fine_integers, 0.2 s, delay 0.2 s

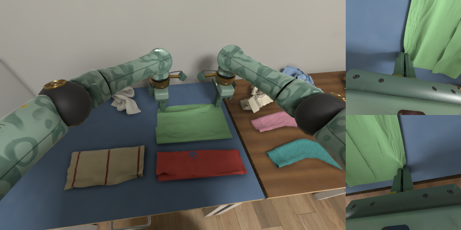R 623 -186 793, -4 0 -100, 99 10 -4, 2. L 603 44 793, -6 -1 -100, -99 -11 6, 2. Base. Head 0 52. Camera 172 0 1292, 62 0 -79, 0 -100 0
62340,-18606,79333,-20897,-23037,447,241,60269,4366,79331,23038,-20642,-541,198,0,0,0,16,9072

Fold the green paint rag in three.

61989,-18663,78972,-20887,-22989,473,404,59885,4305,79069,23029,-20655,-571,392,-2,7,2,16,9082
